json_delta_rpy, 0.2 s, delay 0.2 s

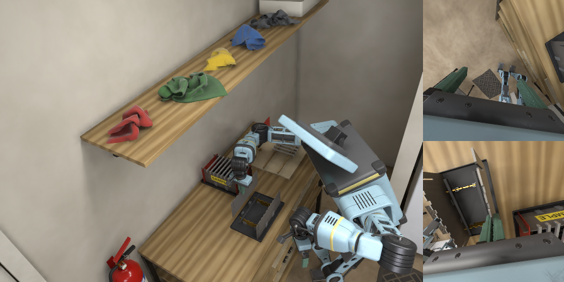R 522 -144 984, 0 0 -100, 75 -66 0, 3. L 365 318 1085, 0 0 -100, 0 -100 0, 110. Base. Camera 643 1025 2275, 0 -79 -62, -98 11 -14

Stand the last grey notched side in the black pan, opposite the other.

{"right": {"position": {"x": 0.2, "y": 2.0, "z": -1.0}, "rotation": {"roll": 0.5, "pitch": 0.3, "yaw": 0.0}, "grip": 0.00}}
